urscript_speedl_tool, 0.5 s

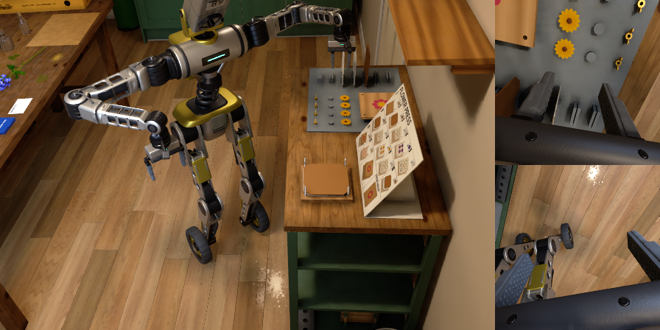R -369 1129 1264, 0 100 0, -84 0 -54, 110. L 309 1065 1789, 0 100 -1, -99 0 12, 52. Base. Camera 1253, -5 67 74, 100 8 0

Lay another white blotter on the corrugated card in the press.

speedl(in_tool([0.000, 0.000, 0.000, 0.00, 0.00, 0.00]), a=5) # right
rq_move(0) # right
speedl(in_tool([-0.243, -0.028, -0.024, 0.00, 0.00, 0.00]), a=5) # left
rq_move(134) # left
set_base([0.000, 0.000, 0.000])
